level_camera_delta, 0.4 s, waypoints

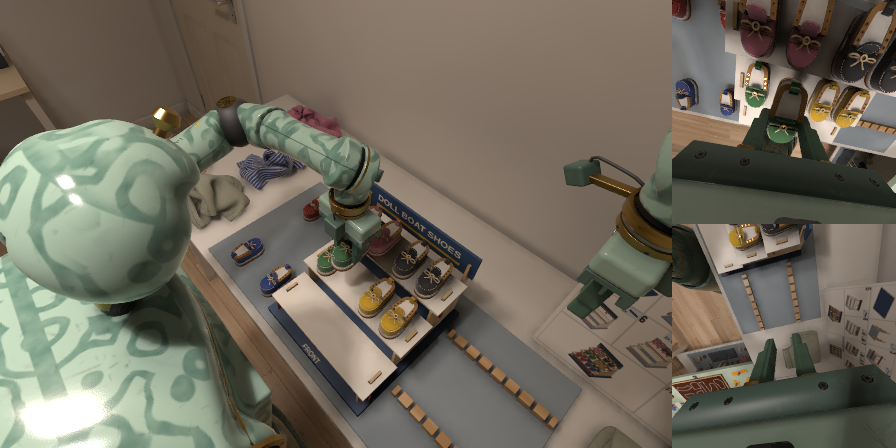R 290 389 213, 0 100 0, 75 0 66, 23. L 12 567 423, -2 100 1, 67 2 -74, 39. Base. Camera 799, -2 76 65, 100 2 0

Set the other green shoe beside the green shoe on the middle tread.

R499500501 L503557499500501499494 B500500500
